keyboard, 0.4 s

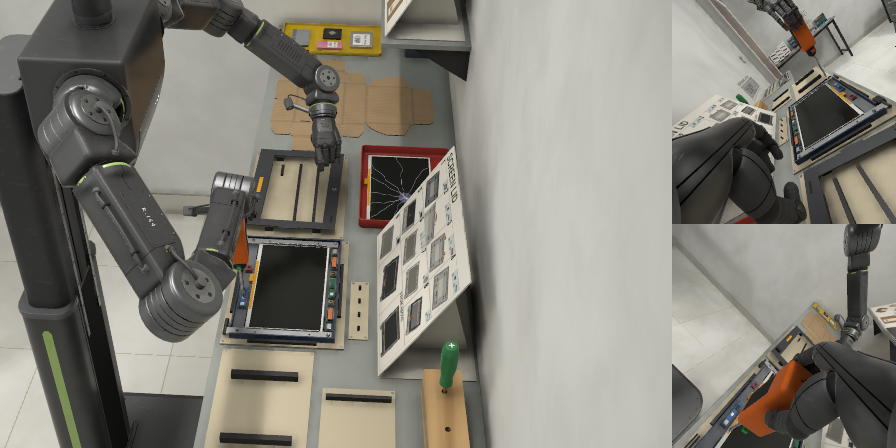R -179 1110 1313, -1 100 4, -6 -4 100, 36, tips 11 20 104, 18 69 107, 1 68 107, -11 69 102, -23 68 92. L -15 1219 1669, -1 97 -26, -13 26 96, 17, tips 14 -19 90, 14 -61 92, 6 -36 63, -8 -34 55, -18 -33 50. Base. Camera 1340, 1 64 77, 100 -2 0

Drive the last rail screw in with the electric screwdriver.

R> a1 f18 s38 e4 x15 L> s1
